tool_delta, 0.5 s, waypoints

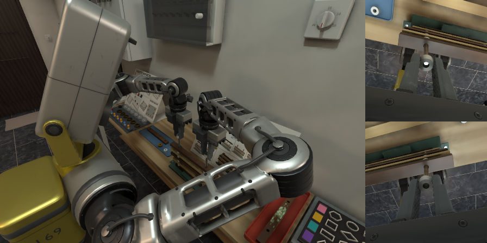R 83 441 498, 0 100 0, 66 0 -75, 19. L -22 442 618, 0 100 -1, 66 -1 -75, 19. Base. Camera 1425, -1 52 85, 100 1 0

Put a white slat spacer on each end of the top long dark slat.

R500500546500500500494 L500500546501500500494 B500500500
